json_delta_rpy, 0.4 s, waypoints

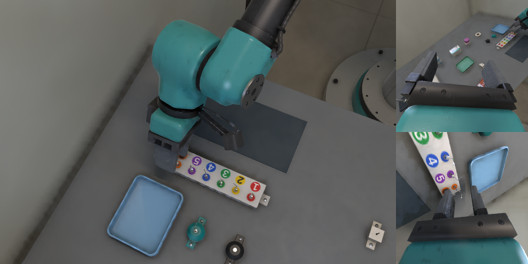R 915 -37 48, 44 27 -86, 73 45 52, 36. L 559 336 293, 97 -7 -25, -17 -89 -42, 94. Camera 968 188 656, -17 -35 -92, -83 55 -6

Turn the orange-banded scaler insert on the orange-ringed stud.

{"right": {"position": {"x": 6.7, "y": 0.4, "z": -5.0}, "rotation": {"roll": 0.0, "pitch": -0.2, "yaw": -0.5}}, "left": {"position": {"x": 0.0, "y": 0.1, "z": 0.0}, "rotation": {"roll": 0.0, "pitch": -0.1, "yaw": 0.2}}}
